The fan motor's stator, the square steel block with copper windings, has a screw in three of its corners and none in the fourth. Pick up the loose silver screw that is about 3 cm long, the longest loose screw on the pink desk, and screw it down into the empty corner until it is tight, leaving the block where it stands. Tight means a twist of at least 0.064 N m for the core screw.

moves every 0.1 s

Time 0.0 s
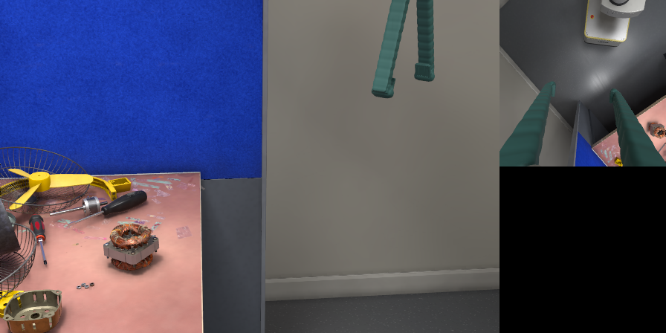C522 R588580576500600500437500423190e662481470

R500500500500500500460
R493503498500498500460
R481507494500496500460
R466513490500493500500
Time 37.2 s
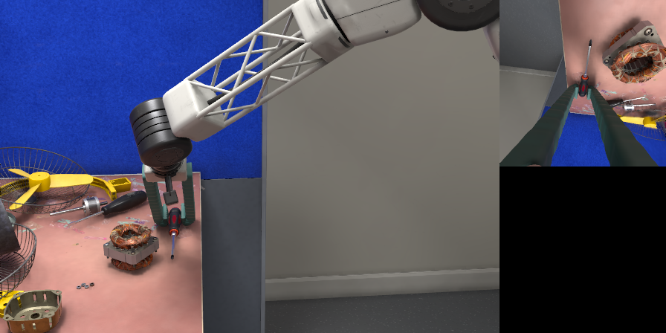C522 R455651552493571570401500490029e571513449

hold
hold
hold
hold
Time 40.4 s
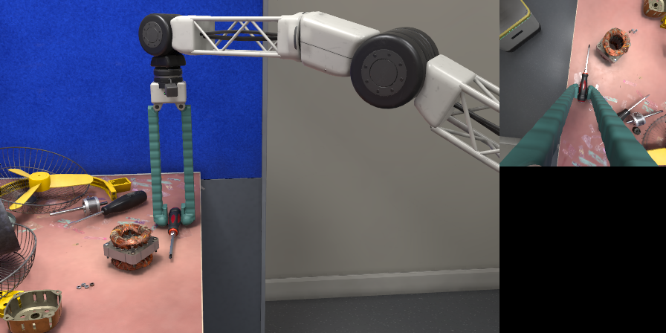C522 R455652551501599486401500490030e563552499

hold
hold
hold
hold
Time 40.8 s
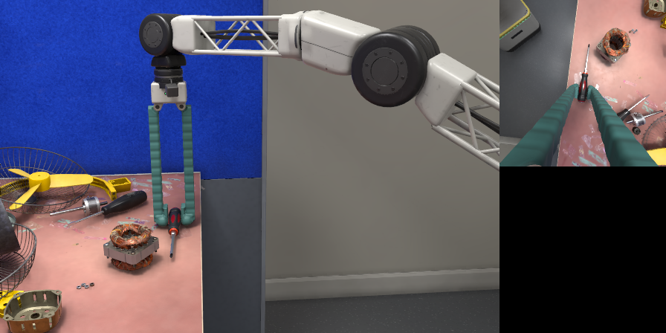C522 R455652551501599486401500490028e564551499

R500491500
R501481500500501500500
R507476499500505499500
R514479499501509499500
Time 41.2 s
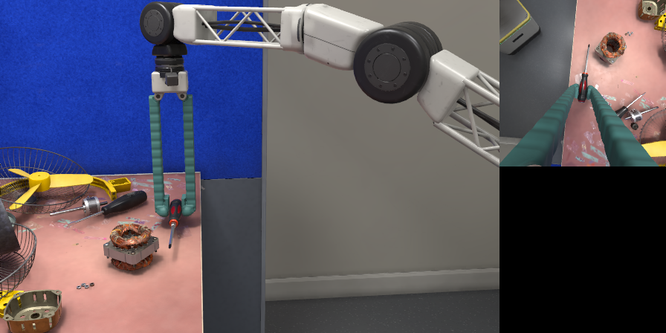C522 R457645551501599487400501494027e564549498

R522485498501515498500
R529490496502520498500
R534495495502523497500
R540496494503526497500
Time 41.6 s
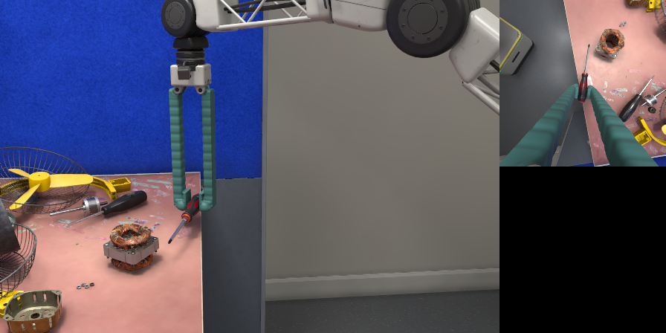C522 R469642549501599489403503525027e576529493

R543498494503529497500
R547497493503532497500
R551498493503535496500
R555499492503538496500
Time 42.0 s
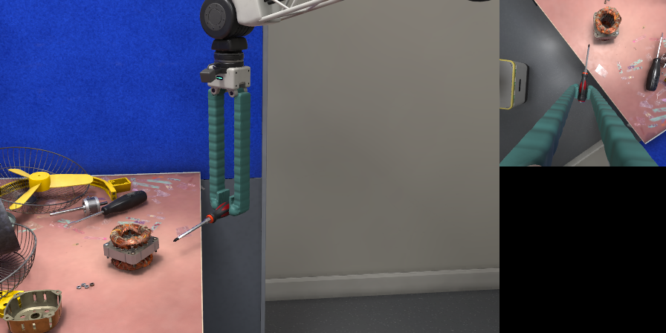C522 R490642546499600494427504569027e593507485

R558498492503540497500
R558500492503539497500
R553504493503536497500
R543513494502530498500
